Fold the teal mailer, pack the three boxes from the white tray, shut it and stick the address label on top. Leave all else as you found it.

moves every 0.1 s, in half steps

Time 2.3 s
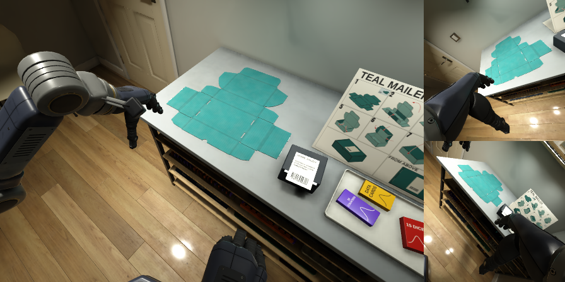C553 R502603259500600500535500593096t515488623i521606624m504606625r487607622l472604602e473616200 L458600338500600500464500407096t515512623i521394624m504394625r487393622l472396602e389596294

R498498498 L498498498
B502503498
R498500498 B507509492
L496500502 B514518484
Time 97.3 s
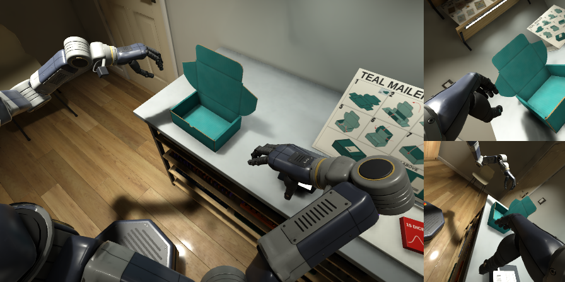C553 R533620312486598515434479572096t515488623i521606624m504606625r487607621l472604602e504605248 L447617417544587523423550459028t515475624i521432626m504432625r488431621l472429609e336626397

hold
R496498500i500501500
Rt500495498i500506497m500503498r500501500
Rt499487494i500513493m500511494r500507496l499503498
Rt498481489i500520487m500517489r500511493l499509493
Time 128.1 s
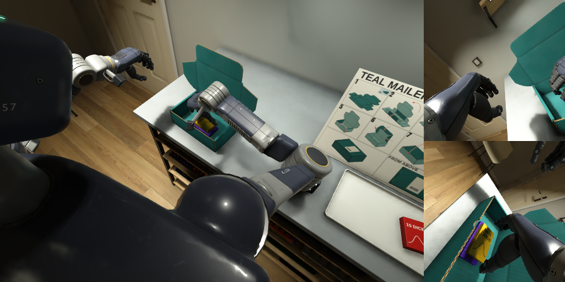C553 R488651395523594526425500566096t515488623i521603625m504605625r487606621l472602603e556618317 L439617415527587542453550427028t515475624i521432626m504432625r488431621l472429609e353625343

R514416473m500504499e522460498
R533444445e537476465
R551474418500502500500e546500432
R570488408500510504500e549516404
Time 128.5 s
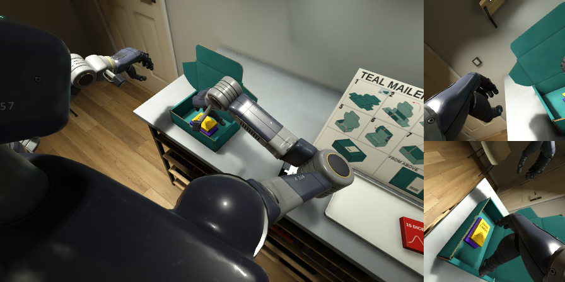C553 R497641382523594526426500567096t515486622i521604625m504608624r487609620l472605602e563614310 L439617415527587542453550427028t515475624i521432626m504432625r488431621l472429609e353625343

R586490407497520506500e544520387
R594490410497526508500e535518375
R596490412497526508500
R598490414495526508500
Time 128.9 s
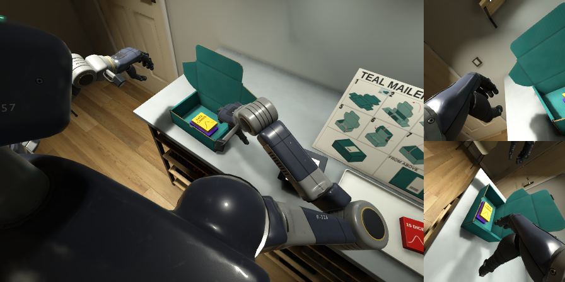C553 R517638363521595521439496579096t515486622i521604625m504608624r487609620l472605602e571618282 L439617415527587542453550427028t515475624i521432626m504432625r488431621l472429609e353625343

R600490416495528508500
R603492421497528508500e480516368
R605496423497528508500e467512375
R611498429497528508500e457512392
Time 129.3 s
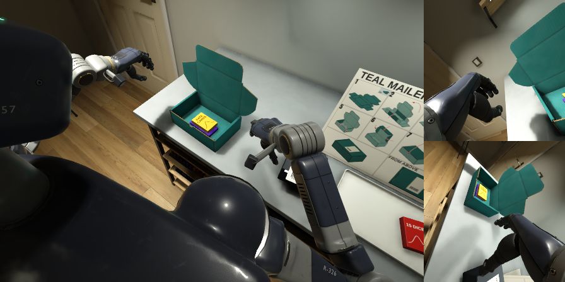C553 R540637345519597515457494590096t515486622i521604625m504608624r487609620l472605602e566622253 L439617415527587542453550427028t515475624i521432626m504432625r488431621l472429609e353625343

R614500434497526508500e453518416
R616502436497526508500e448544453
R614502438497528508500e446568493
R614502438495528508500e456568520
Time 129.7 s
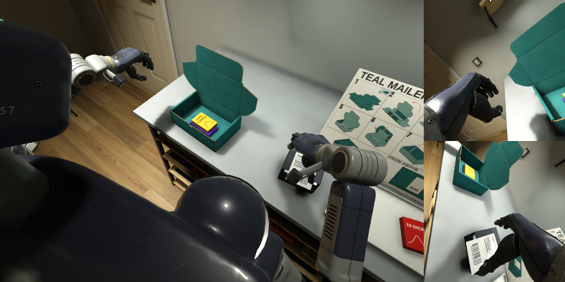C553 R565637332515598510477493597096t515486622i521604625m504608624r487609620l472605602e554632241 L439617415527587542453550427028t515475624i521432626m504432625r488431621l472429609e353625343

R614504438495526508500e471554536
R614504438497526508500e484538543
R614504438497528506500e499518532
R614504438495526506500e515490509
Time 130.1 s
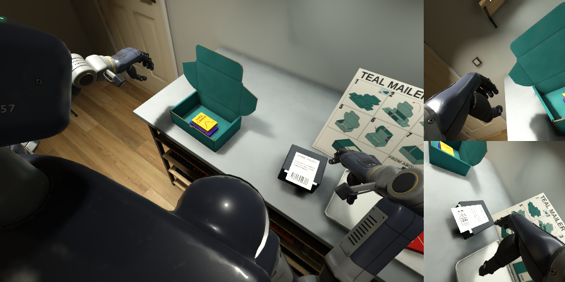C553 R590638318511599506497494600096t515486622i521604625m504608624r487609620l472605602e550641248 L439617415527587542453550427028t515475624i521432626m504432625r488431621l472429609e353625343

R616502438495526508500e527472494
R616502436495528506500e530472505
R616502438497528506500e531470511
R616502440497526506500e536458505
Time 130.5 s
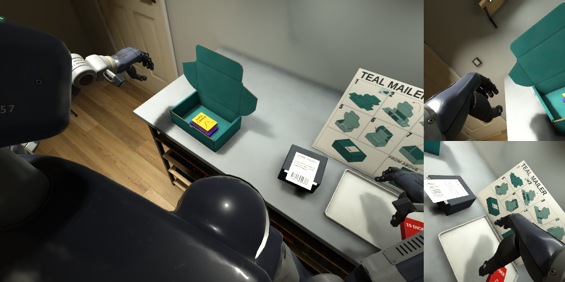C553 R615639304505600503517496598096t515486622i521604625m504608624r487609620l472605602e556635248 L439617415527587542453550427028t515475624i521432626m504432625r488431621l472429609e353625343

R616502440497526506500e540448500
R616502438497528506500e542440502
R608500441497526506500
R565498466498516502500
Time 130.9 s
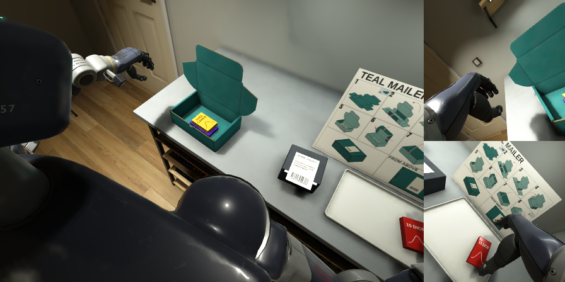C553 R639640291499600501535499594096t515486622i521604625m504608624r487609620l472605602e565622249 L440617415527587542453550427028t515475624i521432626m504432625r488431621l472429609e353625343

R521498490
hold
hold
hold
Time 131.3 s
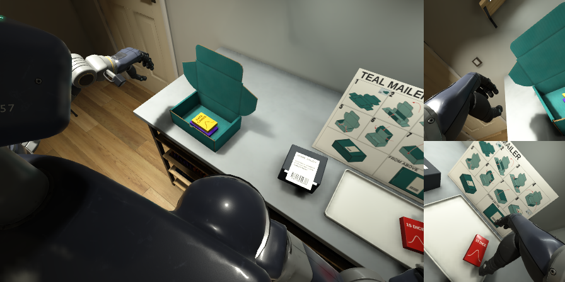C553 R640640291500600501536499593096t515486622i521604625m504608624r487609620l472605602e566620249 L439617415527587542453550427028t515475624i521432626m504432625r488431621l472429609e353625343

hold
R500534498t500501500i500503499m500499500r500499501l499500500
R500568496
R501582494
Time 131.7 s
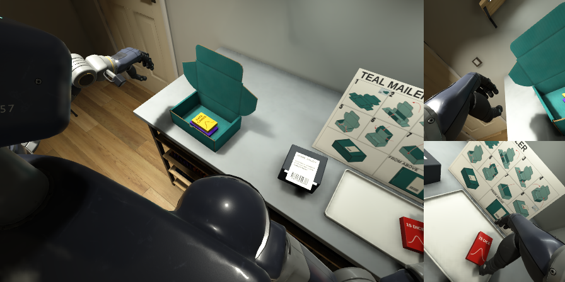C553 R640650291500600501536500593096t515487622i521606624m504608624r487608621l472604603e564624250 L439617415527587542453550427028t515475624i521432626m504432625r488431621l472429609e353625343

R501578494498498500500m500500501l500501499
R498568496
R498554500t500503502i500495502m500497501r500495500l500496502
R498538498t500510502i500488501m500488500r500487500l500494503
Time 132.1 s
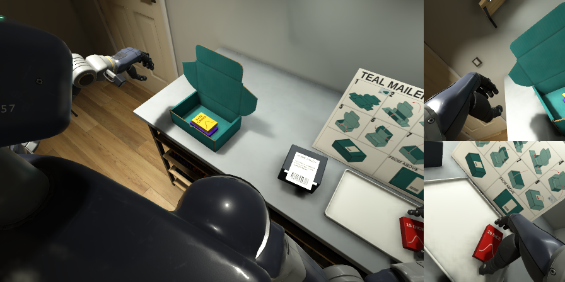C553 R640664290499600500535500594096t515488623i521604625m504606625r487605622l473599605e562629252 L439617415527587542453550427028t515475624i521432626m504432625r488431621l472429609e353625343

R498524498t500512502m500487500r500488500l500495503
R498510498i500491500m500488500r500495500l500496502
Rt500501500i500501500m500495500r500495500
Rt500507501i500496501m500499500r500499500l500497501
Rt501516502i500492501m500498500r500498500
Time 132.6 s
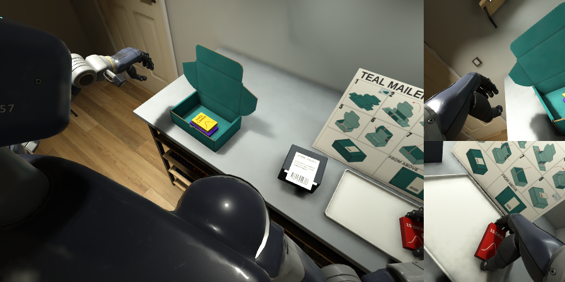C553 R640666290500600500535500594085t515495624i521595625m504595625r487595621l473592608e561630252 L439617415527587542453550427028t515475624i521432626m504432625r488431621l472429609e353625343

Rt501525502i500488501m500496500r500497500
Rt501526501i500487501m500494500
R498494500m500493500l500499501
R498462500r500496501e507486489
R498424500
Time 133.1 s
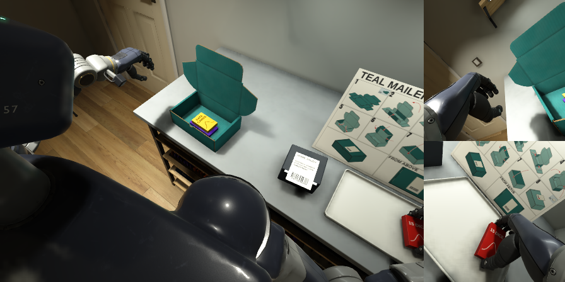C553 R640664290500600500535501594083t515497624i521595625m504595625r487595621l473591609e561629251 L440617415527587542453550427028t515475624i521432626m504432625r488431621l472429609e353625343

R496406498t500524501i499486501
R488406503
R462420519502492500500
R433436536502484500500
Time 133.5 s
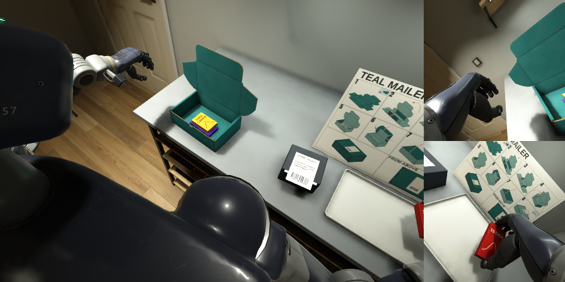C553 R635643293500600500531500595083t515497624i521595625m504595625r487595622l473589609e564624249 L439617415527587542453550427028t515475624i521432626m504432625r488431621l472429609e353625343

R407462550500478500500e480526494
R393484557500476500500
R386494558500474502500
R384496560500472502500
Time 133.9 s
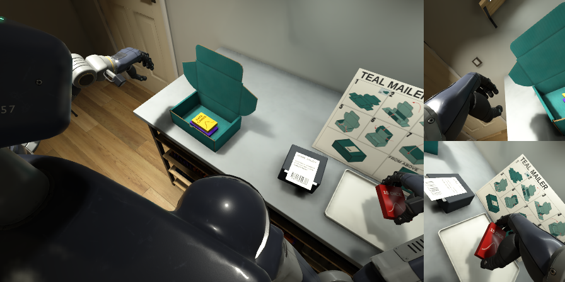C553 R612639305501600500513500599083t515497624i521595625m504595625r487595622l473589609e559632249 L439617415527587542453550427028t515475624i521432626m504432625r488431621l472429609e353625343

R386496562500474502500t499524501r501497500e479534514
R386496562502474502500e481530514
R384494562502474502500e484526521
R384496560500474502500e488524527
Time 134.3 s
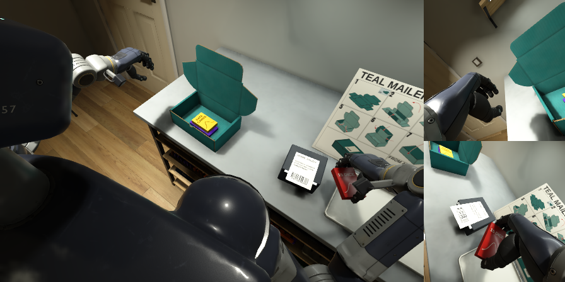C553 R587638319501600500494500600083t515497624i521595625m504595625r488595622l473589609e554639253 L439617415527587542453550427028t515475624i521432626m504432625r488431621l472429609e353625343

R386496560500472500500e491520529
R386496560502472500500e495516532
R386494562502474502500e499510534
R388494560500474502500e512494525
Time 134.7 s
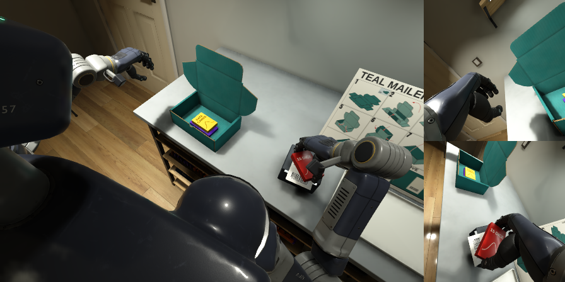C553 R563638333500600500474500597083t515497624i521595625m504595625r488595622l473589609e553642260 L439617415527587542453550427028t515475624i521432626m504432625r488431621l472429609e353625343

R388494558500474502500e518488528
R388494560502474502500e525482532
R388496562502474500500e530474543
R392500563500474500500e527476561
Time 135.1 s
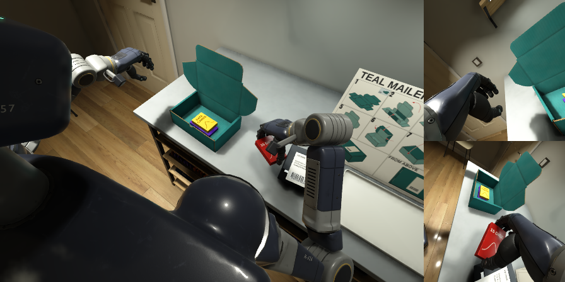C553 R538637346501600500455501589083t515497624i521595625m504595625r488595622l473589609e559638267 L439617415527587542453550427028t515475624i521432626m504432625r488431621l472429609e353625343

R400502563502476502500e516484574
R410504564502478502500e509486577
R416506565502480500500
R420508565502480500500
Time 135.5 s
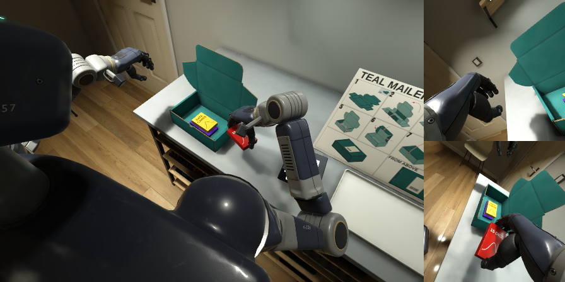C553 R518639361500600499441501580083t515497624i521595625m504595625r488595622l473589609e561634284 L439617415527587542453550427028t515475624i521432626m504432625r488431621l472429609e353625343

R422508565502478500500
R422508567502478500500
R420510569502480500500
R424510570502480500500
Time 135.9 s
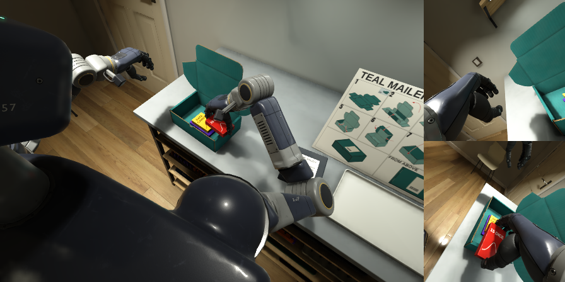C553 R501641376500600499428501570083t515497624i521595625m504595625r488595622l473589609e558630302 L439617415527587542453550427028t515475624i521432626m504432625r488431621l472429609e353625343

R434508570502486500500
R444508571502492500500
R456516570
R466528565
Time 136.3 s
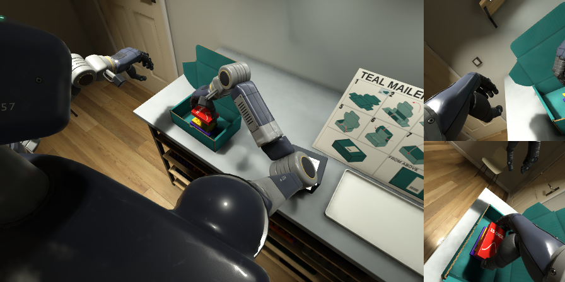C553 R489644391500600499424501565083t515497624i521595625m504595625r488595622l473589609e550626318 L439617415527587542453550427028t515475624i521432626m504432625r488431621l472429609e353625343

R482552541
R495570516t498524501i500486501r500496500
R502560502
R504538498t499518501i500490501m501495500r500497500
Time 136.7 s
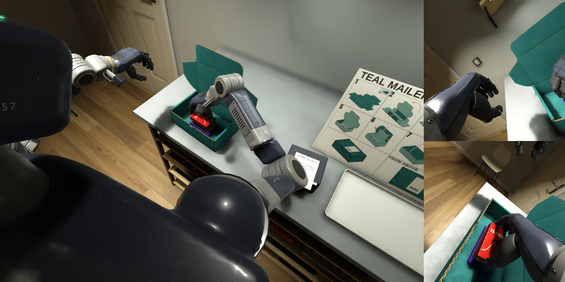C553 R487657395500600500424500565083t513497624i521595625m504595625r487596621l473589609e546631318 L439617415527587542453550427028t515475624i521432626m504432625r488431621l472429609e353625343

R504518498t501506501i500497500m500498500r500499500l500501500
Rt501499500i500501500m500501500r500501500
Rt501498500i500502500m500502500r500502500l500502499
Rt500497500i500503500m500503500r500504500l500503499
